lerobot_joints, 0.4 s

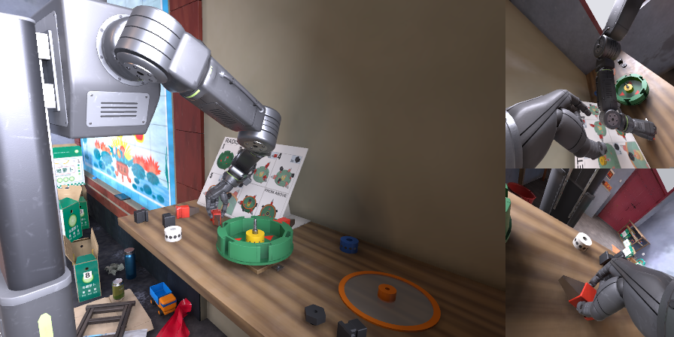R joints 62 5 -100 58 111 -70 -105, 410 41 38, 0 0 -100, -85 52 0, 12, tips 13 21 104, 13 55 105, 6 37 59, -8 34 53, -17 33 48. L joints 98 50 -85 108 112 -64 -24, 470 99 399, 0 0 -100, -17 99 0, 33, tips 12 -7 104, 12 -70 105, 5 -36 62, -8 -34 55, -18 -33 50. Torso joints 837. Base. Camera -192 -699 407, 71 67 -21, 69 -72 2
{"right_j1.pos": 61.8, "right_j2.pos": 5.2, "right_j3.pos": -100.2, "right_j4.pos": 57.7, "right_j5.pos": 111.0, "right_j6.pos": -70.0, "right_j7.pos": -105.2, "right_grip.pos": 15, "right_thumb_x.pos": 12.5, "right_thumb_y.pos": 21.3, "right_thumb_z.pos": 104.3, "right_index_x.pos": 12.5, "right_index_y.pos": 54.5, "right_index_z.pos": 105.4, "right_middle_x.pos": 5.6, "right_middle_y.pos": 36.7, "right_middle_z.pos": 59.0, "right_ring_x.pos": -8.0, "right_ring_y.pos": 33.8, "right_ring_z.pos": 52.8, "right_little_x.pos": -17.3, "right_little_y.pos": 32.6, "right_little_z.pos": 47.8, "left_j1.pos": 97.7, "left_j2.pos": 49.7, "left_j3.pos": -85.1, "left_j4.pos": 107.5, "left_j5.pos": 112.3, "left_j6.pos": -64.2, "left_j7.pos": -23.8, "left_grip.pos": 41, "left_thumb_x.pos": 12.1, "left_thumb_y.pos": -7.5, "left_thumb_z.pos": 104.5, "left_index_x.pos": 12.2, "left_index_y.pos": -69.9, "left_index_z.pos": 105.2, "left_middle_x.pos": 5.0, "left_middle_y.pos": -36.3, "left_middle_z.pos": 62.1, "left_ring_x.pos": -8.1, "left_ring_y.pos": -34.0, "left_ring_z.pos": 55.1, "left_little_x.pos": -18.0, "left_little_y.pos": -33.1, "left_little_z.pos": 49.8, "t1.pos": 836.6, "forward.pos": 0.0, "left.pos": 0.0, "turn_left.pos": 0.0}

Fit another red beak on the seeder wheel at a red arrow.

{"right_j1.pos": 70.4, "right_j2.pos": 18.1, "right_j3.pos": -101.3, "right_j4.pos": 83.0, "right_j5.pos": 111.9, "right_j6.pos": -68.6, "right_j7.pos": -92.8, "right_grip.pos": 0, "right_thumb_x.pos": 14.6, "right_thumb_y.pos": 38.4, "right_thumb_z.pos": 99.4, "right_index_x.pos": 15.5, "right_index_y.pos": 38.4, "right_index_z.pos": 100.4, "right_middle_x.pos": 5.6, "right_middle_y.pos": 36.8, "right_middle_z.pos": 54.7, "right_ring_x.pos": -8.0, "right_ring_y.pos": 33.7, "right_ring_z.pos": 49.8, "right_little_x.pos": -17.2, "right_little_y.pos": 32.7, "right_little_z.pos": 45.0, "left_j1.pos": 97.8, "left_j2.pos": 49.7, "left_j3.pos": -85.1, "left_j4.pos": 107.6, "left_j5.pos": 112.3, "left_j6.pos": -64.2, "left_j7.pos": -23.6, "left_grip.pos": 41, "left_thumb_x.pos": 12.1, "left_thumb_y.pos": -7.6, "left_thumb_z.pos": 104.5, "left_index_x.pos": 12.2, "left_index_y.pos": -69.4, "left_index_z.pos": 105.2, "left_middle_x.pos": 4.8, "left_middle_y.pos": -36.5, "left_middle_z.pos": 61.4, "left_ring_x.pos": -8.1, "left_ring_y.pos": -34.0, "left_ring_z.pos": 55.2, "left_little_x.pos": -17.5, "left_little_y.pos": -33.0, "left_little_z.pos": 49.6, "t1.pos": 836.6, "forward.pos": -0.1, "left.pos": 0.1, "turn_left.pos": 0.0}
